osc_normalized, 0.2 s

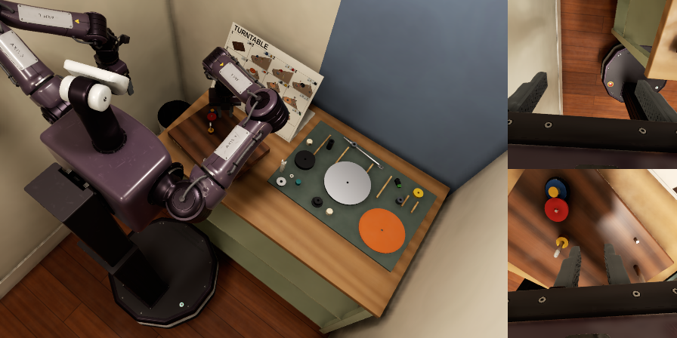R 492 3 148, 0 0 -100, 65 -76 0, 28. L 327 367 191, 0 0 -100, 0 -100 0, 110. Base. Camera -157 -527 1293, 41 24 -88, 60 -80 6

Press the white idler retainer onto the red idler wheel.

[0.009, -0.273, 0.055, 0.003, -0.004, -0.025, 0.48, 0.000, 0.000, 0.000, 0.000, 0.000, 0.000, -1.00, 0.000, 0.000, 0.000]
